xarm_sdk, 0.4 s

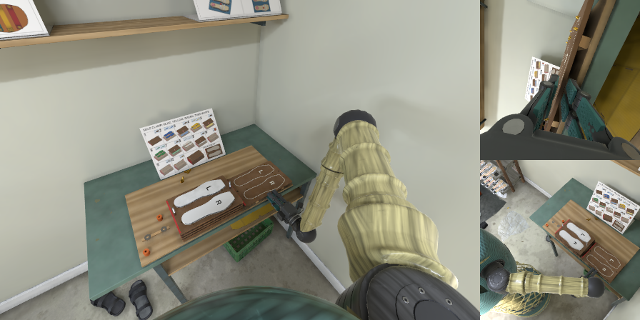R 610 -452 33, 99 10 0, 0 0 -100, 17. Base. Camera 125 -37 843, 67 -32 -67, -43 -90 0
arm.set_servo_cartesian([609.8, -452.4, 32.8, -90.1, 0.2, -84.1])
arm.set_gripper_position(131)
base.move(0.0, 0.0, 0.0)

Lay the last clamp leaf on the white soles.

arm.set_servo_cartesian([618.2, -452.0, 33.3, -90.0, 0.2, -84.1])
arm.set_gripper_position(136)
base.move(-0.1, 0.0, 0.0)
